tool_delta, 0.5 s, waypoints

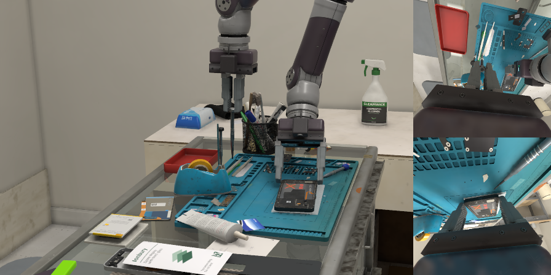R 177 461 1358, -12 80 -59, 98 0 -19, 74. L 46 330 1468, -4 100 -3, 95 3 -33, 14. Base. Camera 486, -1 26 96, 100 3 0

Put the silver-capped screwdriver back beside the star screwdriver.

R499500501501500501494 L501478514501500499486 B500500500
